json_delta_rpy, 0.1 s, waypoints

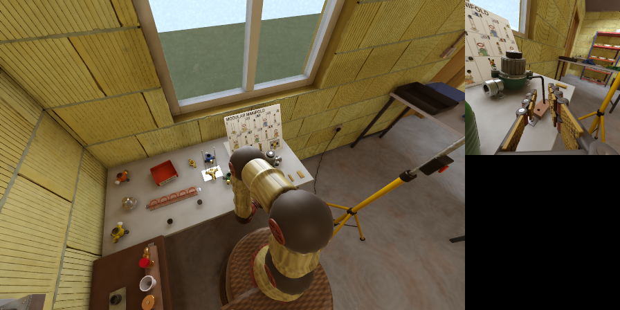R 409 -238 61, 44 -88 -14, -86 -47 20, 26. Base. Camera 47 163 941, 57 -23 -79, -38 -93 0

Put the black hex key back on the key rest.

{"arm": {"position": {"x": 9.9, "y": -23.5, "z": -4.0}, "rotation": {"roll": 0.3, "pitch": 0.1, "yaw": 0.0}}, "base": {"forward": 0.1, "left": 0.5, "turn_left": 0.0}}
